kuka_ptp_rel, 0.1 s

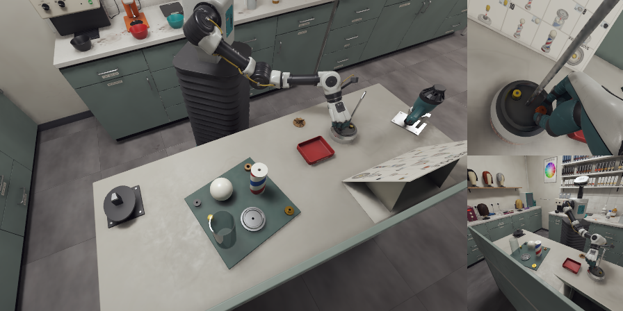R joints 45 -12 55 -40 -72 67, 671 -186 60, 17 7 -98, 59 -81 4, 1, tips 19 35 124, 16 57 125, 6 45 63, -10 42 56, -22 42 51. Torso joints 370. Base. Camera 469 -988 841, -22 52 -82, 94 34 -4

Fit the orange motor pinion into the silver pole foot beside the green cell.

PTP_REL {A1 0.05, A2 -0.01, A3 0.11, A4 0.03, A5 -0.13, A6 -0.09}
GRIP(0.0)
SET_thumb({thumb_x 0.0, thumb_y -15.1, thumb_z 6.0})
SET_index({index_x -3.0, index_y 13.9, index_z 7.0})
